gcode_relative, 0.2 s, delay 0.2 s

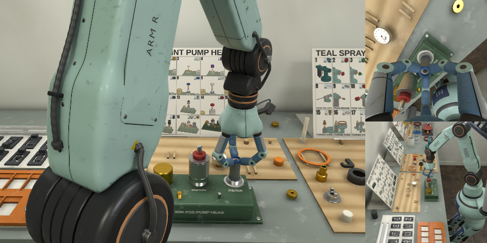R 308 -204 100, 1 0 -100, -100 -9 -1, 19, tips 0 -20 132, 14 7 131, -16 8 131. Base. Camera -276 -92 501, 89 2 -45, 2 -100 0

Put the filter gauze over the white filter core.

G91 G1 X0.2 Y-0.1 Z-0.9 A0.0 B0.0 C0.0 S4.8
